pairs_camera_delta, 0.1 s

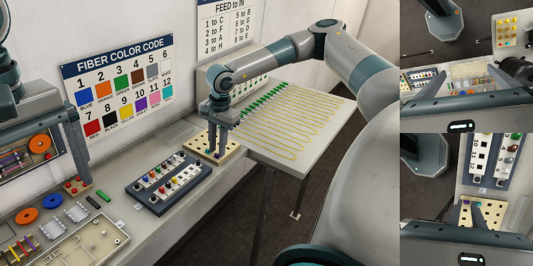R 58 59 937, 0 83 56, -77 -36 53, 27. L -231 99 404, 0 83 56, -65 43 -63, 128. Base. Camera 627, 0 -83 -56

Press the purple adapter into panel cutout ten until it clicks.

R: position x=+0 y=+11 z=+8 rotation rx=+0.1 ry=+0.0 rz=+0.0 | L: position x=+0 y=+0 z=+0 | base forward=+0 left=+0 turn_left=+0.0
